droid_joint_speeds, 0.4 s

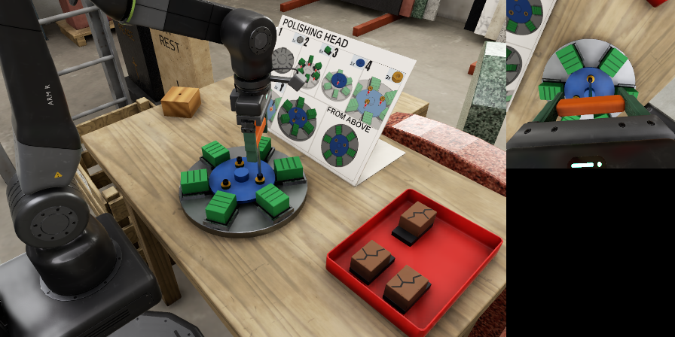R joints 4 20 95 -1 64 -134, 461 -100 153, 0 -2 -100, -77 -64 1, 95. Torso joints 415. Base. Camera 67 -642 631, 44 63 -64, 79 -61 -6

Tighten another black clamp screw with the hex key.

[0.00, 0.01, -0.02, 0.01, 0.04, 2.15, 0.22, 0.000, 0.000, 0.000, 0.000]
